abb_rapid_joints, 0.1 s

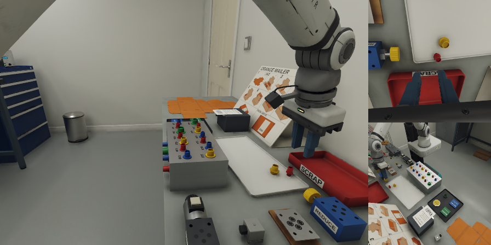R joints 67 37 80 5 50 14, 337 -610 909, 15 -18 -97, 98 12 13, 27. Torso joints 395. Base. Camera -20 -276 1114, 93 -12 -34, -13 -99 1
MoveAbsJ [66.9,37.2,80.0,5.3,49.7,14.2], vmax, fine, tool0;
g_MoveTo 26.7;
Set_torso [395.1];
Set_base [0.0,0.0,0.0];

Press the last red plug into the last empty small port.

MoveAbsJ [65.0,45.6,68.9,1.9,59.8,21.7], vmax, fine, tool0;
Set_base [0.1,0.0,0.0];
